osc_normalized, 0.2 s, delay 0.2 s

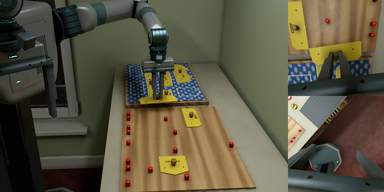R 433 -303 330, 0 0 -100, -38 -93 0, 128. L 374 436 74, 0 0 -100, -78 -63 0, 16. Base. Camera 981 -707 677, -46 78 -42, 86 50 -2

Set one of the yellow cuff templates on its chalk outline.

[-0.002, 0.001, 0.001, 0.000, 0.000, 0.000, -1.00, -0.176, 0.136, 0.010, -0.007, 0.003, 0.366, 1.00, 0.000, 0.000, 0.000]
